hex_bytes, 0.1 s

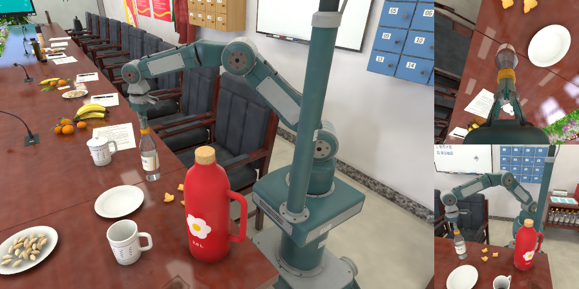R -282 453 912, -1 100 0, -46 -1 -89, 0. Base. Camera 694, -1 51 86, 100 2 0

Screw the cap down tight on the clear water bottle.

80080181B804801A63FE2800800800
